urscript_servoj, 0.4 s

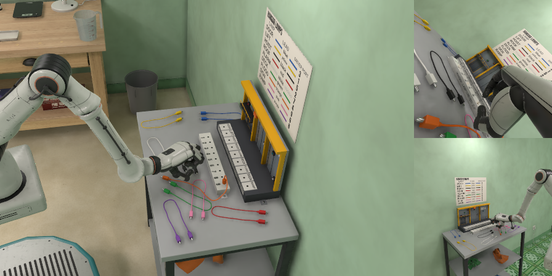R joints 24 38 119 -18 -64 9, 727 -153 860, 63 -17 -76, 75 37 55, 10, tips 24 44 154, 25 90 157, 9 61 105, -14 57 94, -31 55 85. Torso joints 510. Base. Camera 181 -1205 2033, 37 66 -65, 89 -45 4
servoj([0.4124, 0.6596, 2.0794, -0.3075, -1.1120, 0.1518])
rq_move(236)
set_thumb([0.024, 0.044, 0.154])
set_index([0.025, 0.090, 0.157])
set_middle([0.009, 0.061, 0.105])
set_ring([-0.014, 0.057, 0.094])
set_little([-0.031, 0.055, 0.085])
set_torso([0.510])
set_base([0.000, 0.000, 0.0000])

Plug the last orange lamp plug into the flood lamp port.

servoj([0.5308, 0.7081, 1.9916, -0.6718, -1.1827, 0.6061])
set_thumb([0.024, 0.043, 0.154])
set_little([-0.030, 0.055, 0.084])
